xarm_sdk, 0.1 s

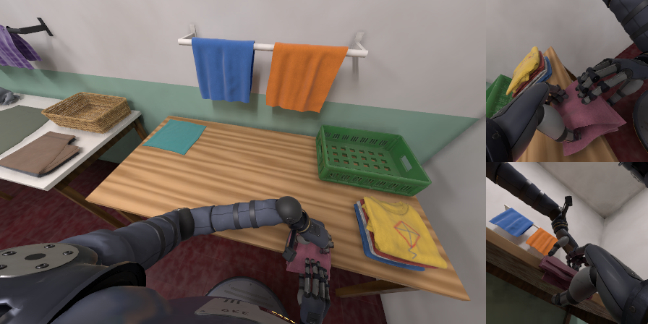R 270 -159 -11, 99 7 -14, 14 0 99, 81, tips 15 -1 125, 21 95 126, 4 95 125, -12 95 122, -28 96 106. L 333 -161 24, 3 -3 -100, 4 100 -3, 73, tips 15 -3 125, 21 -91 125, 4 -91 125, -13 -91 122, -28 -93 108. Base. Head 14 48. Camera 126 19 629, 65 16 -74, 24 -97 0
right.set_servo_cartesian([270.4, -158.9, -10.7, 98.1, -0.5, 93.7])
right.set_gripper_position(717)
right.move_thumb(15.4, -1.1, 124.6)
right.move_index(21.0, 94.8, 125.6)
right.move_middle(3.9, 95.0, 125.5)
right.move_ring(-12.3, 95.3, 121.8)
right.move_little(-27.9, 96.4, 106.5)
left.set_servo_cartesian([333.4, -161.5, 24.2, -178.3, 2.0, 177.6])
left.set_gripper_position(646)
left.move_thumb(15.3, -3.0, 125.0)
left.move_index(20.8, -90.8, 125.5)
left.move_middle(4.0, -91.0, 125.1)
left.move_ring(-12.6, -91.3, 121.7)
left.move_little(-27.8, -92.9, 107.9)
base.move(0.0, 0.0, 0.0)
head.move(13.9, 48.1)

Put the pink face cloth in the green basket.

right.set_servo_cartesian([270.6, -159.2, -11.0, 98.1, -0.5, 93.7])
right.move_thumb(15.5, -1.0, 124.6)
right.move_index(21.0, 95.0, 125.5)
right.move_middle(4.0, 95.3, 125.5)
right.move_ring(-12.2, 95.5, 121.7)
right.move_little(-27.9, 96.5, 106.4)
left.set_servo_cartesian([339.3, -160.0, 21.1, -178.8, 2.0, 177.7])
left.set_gripper_position(647)
left.move_thumb(14.3, -3.0, 125.0)
left.move_index(20.8, -90.9, 125.6)
left.move_middle(4.0, -91.8, 125.4)
left.move_ring(-12.7, -91.2, 121.8)
left.move_little(-27.7, -92.9, 108.0)
base.move(0.1, 0.0, 0.0)
head.move(13.8, 48.1)
